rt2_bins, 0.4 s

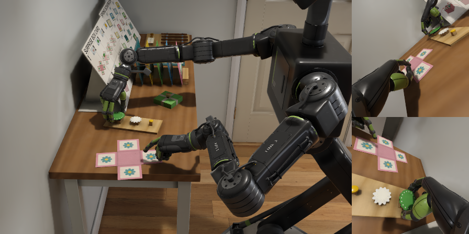R 642 -194 837, 2 2 -100, 50 87 3, 58, tips 15 9 125, 24 83 126, 6 82 126, -10 41 64, -21 39 58. L 458 60 819, 35 -7 -93, -91 19 -36, 0, tips 33 -78 95, 29 -110 121, 5 -40 64, -10 -38 58, -22 -37 55. Base. Camera 419 1108 1626, 0 -85 -52, -100 -1 2

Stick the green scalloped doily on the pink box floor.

0 128 128 138 128 128 128 106 128 128 128 128 128 128 128 128 128 128 128 128 128 128 128 128 128 128 128 128 128 255 128 128 128 128 128 128 128 128 128 128 128 128 128 128 128 128 128 128
